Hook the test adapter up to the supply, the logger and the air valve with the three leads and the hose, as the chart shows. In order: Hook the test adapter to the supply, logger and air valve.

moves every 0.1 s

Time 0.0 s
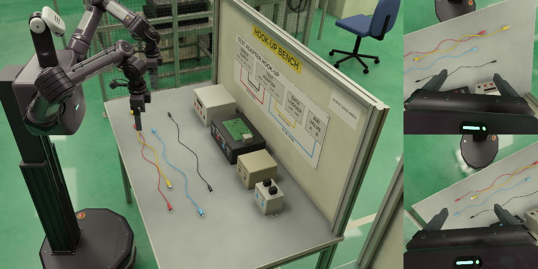C538 R445715552500600500498500600110e395643495 L447728649500600500498500600110e385646692

R499499500 L499499500
R499498499 L499497500
R498493499e502493501 L499493500e502493499
R498485500e502486501 L498486499e503485499
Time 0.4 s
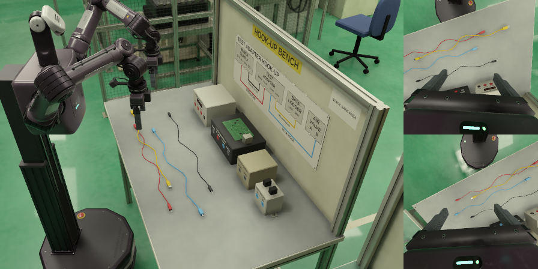C538 R445713552500600500498500600110e395642495 L447725649500600500498500600110e385645692

R498479500e502480502 L498479499e502480498
R498475499e500478503 L498474500e501478497
R499475499e500478503 L499475500e501478497
R499479500e502480502 L499479499e502480498
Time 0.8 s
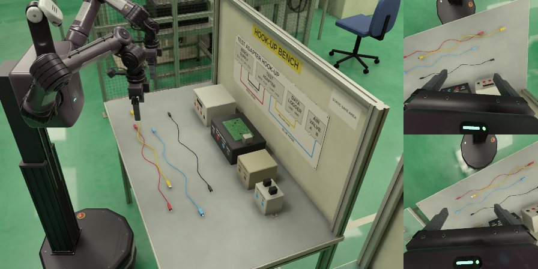C538 R445702552500600500498500600110e394633495 L447715649500600500498500600110e385636692

R499481500e502481502 L499480499e503480498
R499480500e502480501 L499480500e502480499
R499480500e502480501 L498480500e502480499
R498479500e502480501 L498479500e502480499
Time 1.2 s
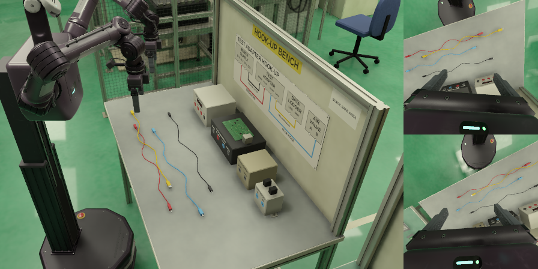C538 R445694552500600500498500600110e395624496 L447706649500600500498500600110e385627692

R498480499e502480501 L498479499e503480498
R498479499e502480501 L498479499e503479498
R499479499e502479502 L499479500e502479498
R499481500e502480501 L499480500e503480499
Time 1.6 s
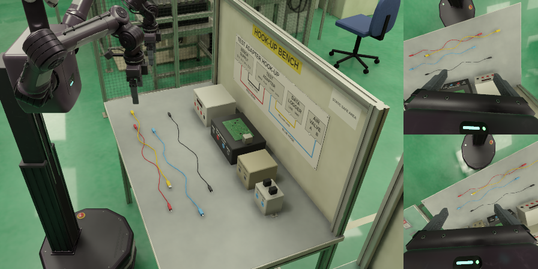C538 R445684552500600500498500600110e394615495 L447697649500600500498500600110e385618692

R499485500e504482500 L499485499e504482500
R498491500e504489500 L498492499e504488500
hold
L499499500
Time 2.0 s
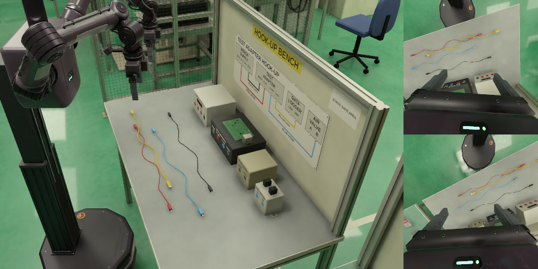C538 R445682552500600500498500600110e395610495 L446695649500600500498500600110e385613692

R499499499
hold
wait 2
L499500501
L500502503499500499500
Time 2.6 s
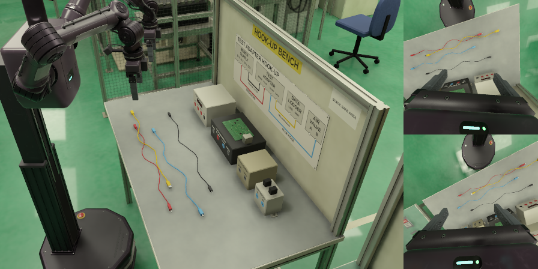C538 R445682552500600500498500600110e395610495 L447695649500600500498500600110e385613692

L501504505498499498500
L502506506498499498500
L503508508498499497500
L503510510497499496500
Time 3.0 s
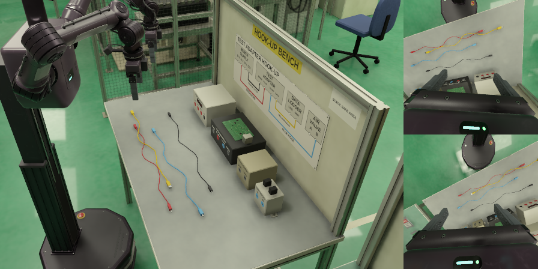C538 R445682552500600500498500600110e395610495 L448698652504600496497504600110e384616696

L503513512496498496500e497518517
L503515512496498496500e496521519
L503518513495497495500e494522519
L503520513495496494500e492524519
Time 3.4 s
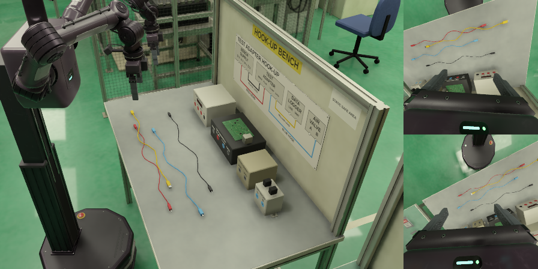C538 R445682552500600500498500600110e395610495 L450704657510599491494510599110e381625704

L502521513495496494500e490527519
L502523512494496494500e488530519
L501526511494495493500e487533518
L499528510494494493500e485535517
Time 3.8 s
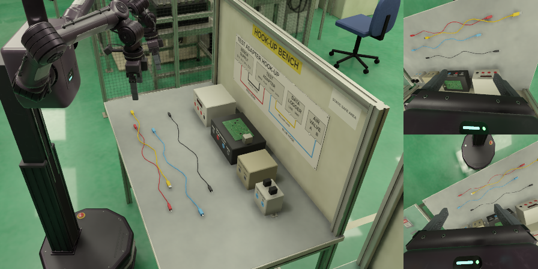C538 R445681552500600500498500600110e395610495 L452715663520596483489519597110e374639713

L498529508494493493500e483537515
L497530506494492493500e480539513
L495530504494491493500e479540509
L494529501494490493500e477543507
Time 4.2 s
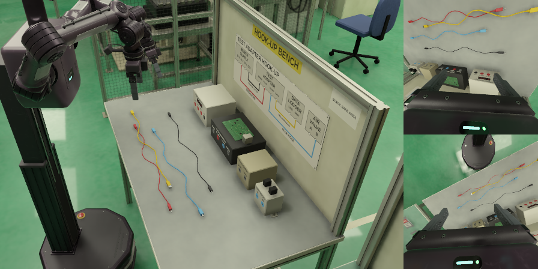C538 R445682552500600500498500600110e395610495 L450731666534591477479531593110e365657719

L493529498494489494500e476544503
L492528497494489494500e475543499
L493526497495488494500e474543495
L494524497496487494500e473542492
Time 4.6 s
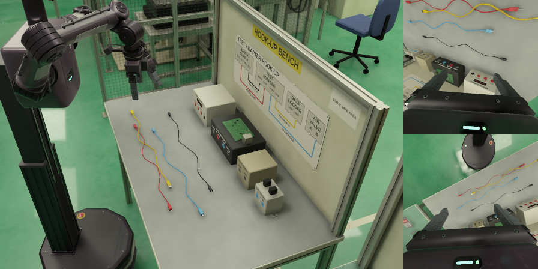C538 R445681552500600500498500600110e395610495 L448743665546586476466542584110e353678719

L498520498497486492500e473541487
L500519502499484493500e475541484
L502516506500483494500e478541480
L503515509501482494500e479539476
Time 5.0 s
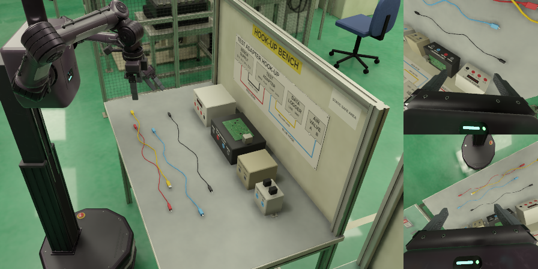C538 R445681552500600500498500600110e395610495 L449751667559580488451547573110e341696711

L501516510502482496500e482538473
L498516510503482499500e486537470
L495516508503482501500e489535468
L492517505503483503500e491533467
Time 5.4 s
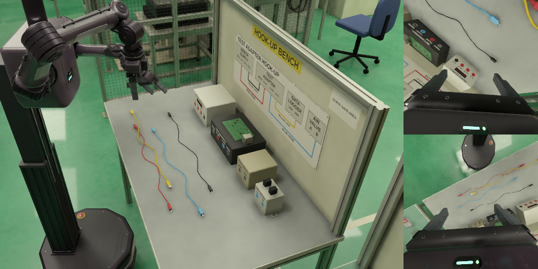C538 R445681552500600500498500600110e395610495 L449758671561579506435545561110e334712698

L489517501502485505500e492530468
L486516497501486506500e494525467
L484516493500487507500e496522468
L484514490500489508500e498520469
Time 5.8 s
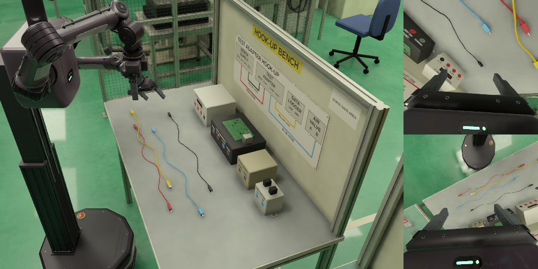C538 R445682552500600500498500600110e395610495 L442767670549585520418537544110e331723683

L484512489499491508500e500517470
L485511487498492508500e501514472
L485510487498493508500e502512475
L486508487498495508500e502510478
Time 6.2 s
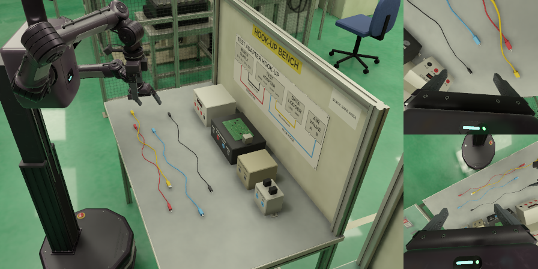C538 R445682552500600500498500600110e395610495 L436772664535591522410527533110e331729671

L489505488498496507500e502508481
L491504489498497505500e502507484
L492503491499498504500e503505488
L494501494499498503500e503504492
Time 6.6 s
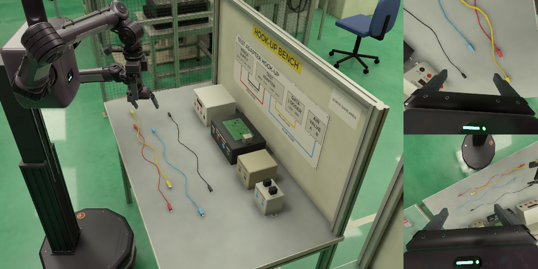C538 R445682551500600500498500600110e395610495 L433773660527594521406520529110e331732664

L496500497
L498500498
hold
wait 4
L498499500
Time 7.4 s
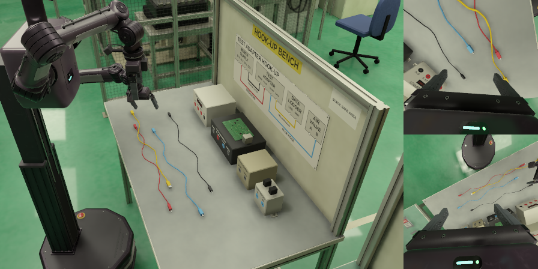C538 R445682552500600500498500600110e395610495 L432773659526594521406520528110e331732664

hold
L498499500
hold
hold
hold
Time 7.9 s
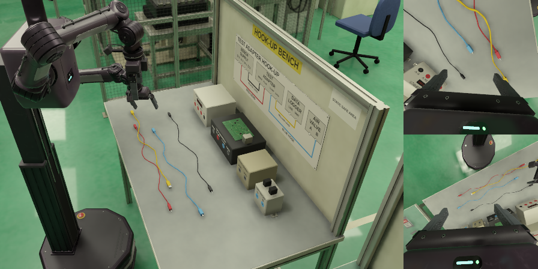C538 R445682552500600500498500600110e395610495 L432773659526594521406520528110e331732664

R500501499
R503504496501498499500
R507508492502496498500
R512513488503494496500
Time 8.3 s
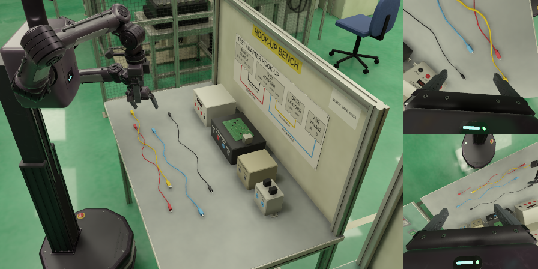C538 R448684549502600502494498600110e395611493 L432773660526594521406520528110e331732664

R515518484504493495500e497509486
R518523481505491494500e495511483
R519527479506490493500e494516479
R519533478507489492500e494521476
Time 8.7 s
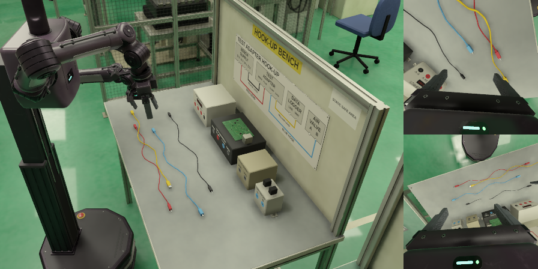C538 R455694542509599509482492598110e393617485 L432773659526594521406520528110e331732664

R519537477507489490500e492524474
R518540478508491488500e489527473
R515543480508493487500e487531472
R511544482509496486500e484535472
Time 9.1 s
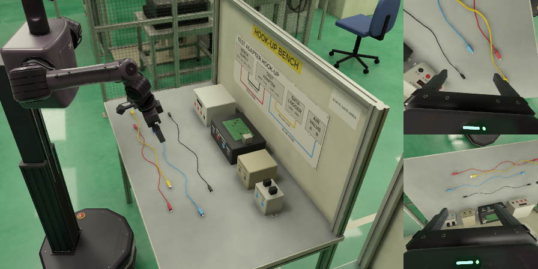C538 R465714532524594525465484592110e389629473 L432773659526594521406520528110e331732663

R508543484509499485500e480538473
R506540486509504485500e477540475
R503538487510508486500e474542478
R500536488510512487500e471543481
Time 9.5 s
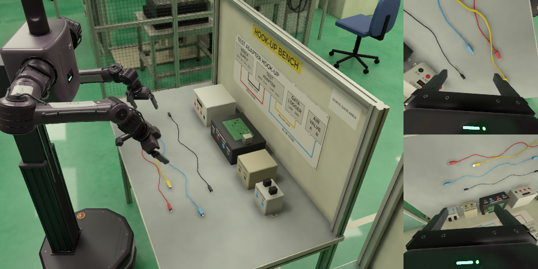C538 R467732525545582536468478592110e379646462 L432773659526594521406520528110e330732663

R497534487509516489500e471544486
R493533487509520491500e469544490
R490532486509522492500e467543494
R486529486509524494500e466540499
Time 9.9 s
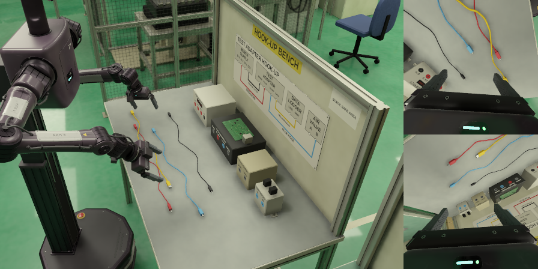C538 R465747519565571529493467594110e365666457 L432773659526594521406520528110e331732663

R483527485509526497500e466539503
R481526484509527499500
R479524483510528501500
R478522482510528502500
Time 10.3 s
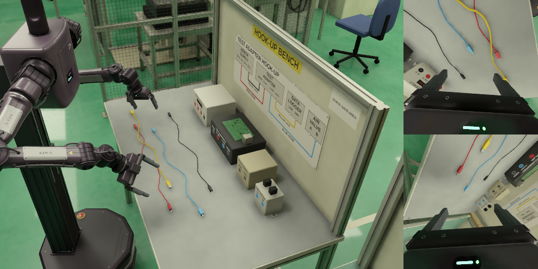C538 R457759511573568510531454583110e350681460 L432773659526594521406520528110e331732663

R477521483510528503500e468530515
R476519484511527503500
R477516486510525503500
R478515487509523503500
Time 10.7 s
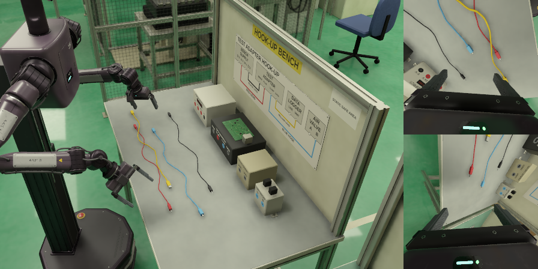C538 R448766505570571494559446560110e337692466 L432773659526594521406520528110e331732663

R479514489508521503500
R480512490507518503500
R483510493506515502500
R486507495504512501500
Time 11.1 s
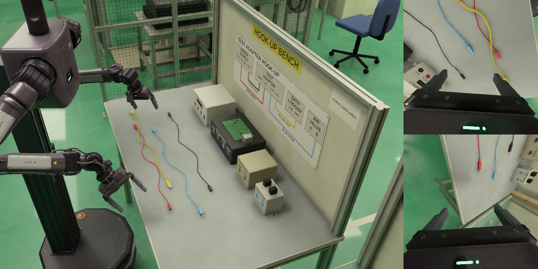C538 R439772500563575483576443532110e329697472 L432773659526594521406520528110e331732663

R490505497502508501500
R495502499501504501500
hold
R499499500
hold
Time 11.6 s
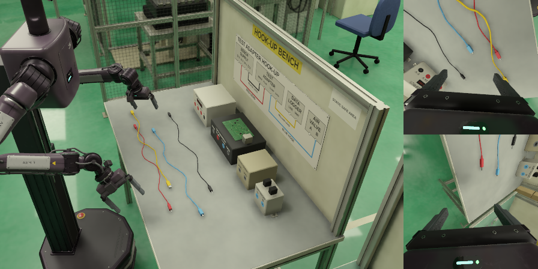C538 R437773499562576480578444527110e327699473 L432773659526594521406520528110e331732663

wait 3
R499499501
hold
R498498501
hold
